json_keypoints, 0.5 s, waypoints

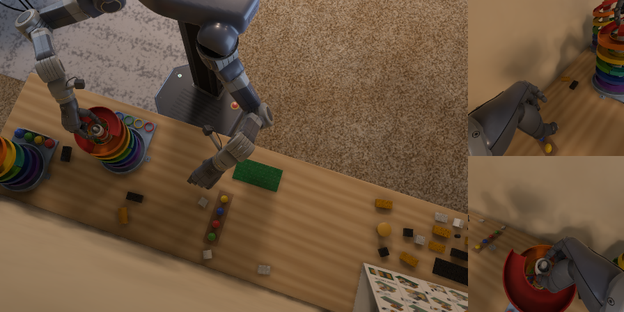R 479 -43 1038, -14 44 -88, 96 28 -2, 19, tips 15 24 124, 16 71 125, 6 45 63, -10 43 55, -22 42 51. L 433 328 1000, 2 -27 -96, -97 24 -9, 31, tips 15 -15 125, 14 -79 125, 6 -44 74, -10 -40 66, -21 -39 60. Base. Camera 558 540 2250, -18 -11 -98, -50 87 0
{"right": {"points": [496.0, -96.6, 1144.4, 460.4, -48.5, 1038.6, 497.6, -37.9, 1038.0], "thumb": [15.4, 24.1, 124.2], "index": [15.5, 70.9, 125.3], "middle": [6.3, 44.8, 62.7], "ring": [-10.4, 43.3, 55.4], "little": [-22.0, 42.2, 50.7]}, "left": {"points": [430.7, 360.4, 1115.0, 407.9, 334.0, 997.3, 457.7, 321.5, 1001.8], "thumb": [15.0, -14.8, 124.5], "index": [14.5, -78.7, 125.4], "middle": [6.3, -43.8, 74.1], "ring": [-9.8, -40.3, 65.8], "little": [-21.0, -39.3, 59.5]}, "base": [0.0, 0.0, 0.000]}

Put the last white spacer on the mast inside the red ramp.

{"right": {"points": [497.7, -96.8, 1144.0, 459.4, -49.4, 1038.6, 499.0, -37.6, 1037.6], "thumb": [15.3, 21.3, 124.3], "index": [15.2, 73.3, 125.4], "middle": [6.3, 44.9, 62.7], "ring": [-10.7, 43.6, 55.2], "little": [-21.5, 42.1, 50.7]}, "left": {"points": [430.5, 360.1, 1115.1, 407.7, 333.7, 997.4, 457.5, 321.2, 1001.9], "thumb": [15.2, -14.8, 124.6], "middle": [6.3, -43.1, 73.4], "ring": [-9.9, -40.3, 65.3], "little": [-21.4, -38.6, 58.9]}, "base": [-0.1, 0.1, 0.000]}
